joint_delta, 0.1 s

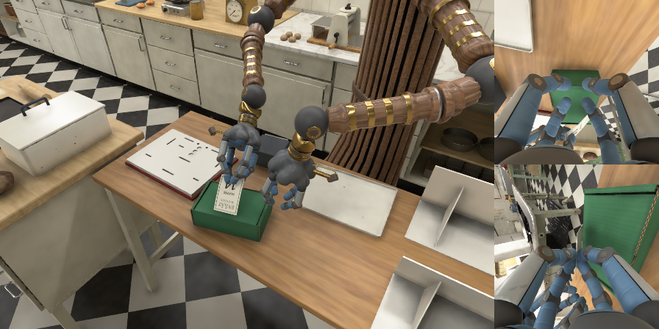R joints -14 62 -91 60 30 -26 -91, 710 470 159, 43 70 -57, -81 3 -58, 5, tips 0 -12 178, 11 1 178, -1 12 177, -12 -1 177. L joints 90 72 -103 101 73 -67 -62, 587 571 143, 21 -12 -97, -23 96 -17, 35, tips 0 27 179, 27 0 178, 0 -27 178, -27 0 179. Torso joints 522. Base. Camera 821 1230 863, -16 -75 -65, -97 23 -3

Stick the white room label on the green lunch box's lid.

R495493498485494516496495t500503498i493501496m501494497r506500497 L500500500500500500500501t500499500i500500500m500500500r499500500 B500500500
